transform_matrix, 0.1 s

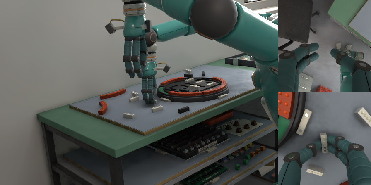R 561 -42 35, 0 7 -100, -2 100 7, 9, tips 0 -14 146, 12 12 148, -12 12 147. L 450 345 239, 1 5 -100, 0 -100 -5, 24, tips 0 21 145, 12 -20 146, -12 -20 146. Base. Camera 85 1278 463, 35 -89 -27, -94 -34 -9
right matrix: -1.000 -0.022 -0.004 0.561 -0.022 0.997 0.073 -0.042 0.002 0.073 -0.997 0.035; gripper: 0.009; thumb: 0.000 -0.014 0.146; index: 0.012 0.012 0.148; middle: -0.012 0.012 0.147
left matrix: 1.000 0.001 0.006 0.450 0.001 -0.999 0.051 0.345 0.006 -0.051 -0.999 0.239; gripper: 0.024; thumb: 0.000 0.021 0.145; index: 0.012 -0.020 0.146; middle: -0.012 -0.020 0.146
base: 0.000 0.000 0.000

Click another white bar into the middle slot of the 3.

right gripper: 0.000; thumb: 0.000 0.000 0.139; index: 0.012 0.001 0.142; middle: -0.012 0.002 0.142
left gripper: 0.023
